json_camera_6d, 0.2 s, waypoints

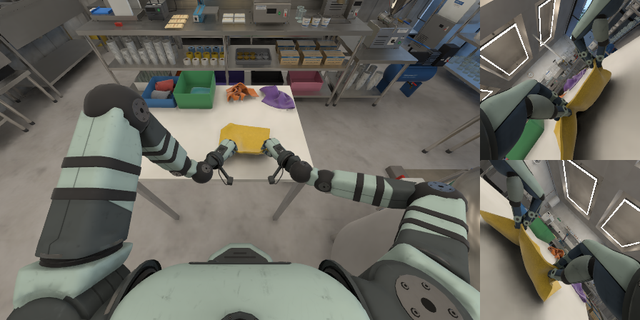R 97 -46 666, -29 1 96, -37 -92 -11, 0, tips 12 30 106, 14 41 105, 3 40 106, -11 38 102. L -22 -41 667, 29 2 96, -39 92 10, 0, tips 13 -33 106, 17 -43 106, 2 -42 107, -11 -38 102. Base. Head 0 56. Camera 1412, 0 -56 -83
{"right": {"position": [0.097, -0.046, 0.666], "rotation": [-0.882, 0.388, -0.269, -0.373, -0.922, -0.107], "gripper": 0.000, "thumb": [0.012, 0.030, 0.106], "index": [0.014, 0.041, 0.105], "middle": [0.003, 0.040, 0.106], "ring": [-0.011, 0.038, 0.102]}, "left": {"position": [-0.022, -0.041, 0.667], "rotation": [0.875, 0.401, -0.272, -0.388, 0.916, 0.103], "gripper": 0.000, "thumb": [0.013, -0.033, 0.106], "index": [0.017, -0.043, 0.106], "middle": [0.002, -0.042, 0.107], "ring": [-0.011, -0.038, 0.102]}, "base": [0.000, 0.000, 0.000], "head": [0.000, 0.978]}

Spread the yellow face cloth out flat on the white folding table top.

{"right": {"position": [0.100, -0.007, 0.669], "rotation": [-0.882, 0.389, -0.267, -0.372, -0.921, -0.114], "gripper": 0.000, "thumb": [0.015, 0.052, 0.097], "index": [0.017, 0.030, 0.100], "middle": [0.004, 0.033, 0.103], "ring": [-0.011, 0.039, 0.102]}, "left": {"position": [-0.018, -0.004, 0.670], "rotation": [0.875, 0.399, -0.275, -0.383, 0.917, 0.112], "gripper": 0.000, "thumb": [0.015, -0.057, 0.097], "index": [0.017, -0.032, 0.101], "middle": [0.004, -0.033, 0.102], "ring": [-0.011, -0.038, 0.102]}, "base": [0.000, 0.000, 0.000], "head": [0.000, 0.978]}
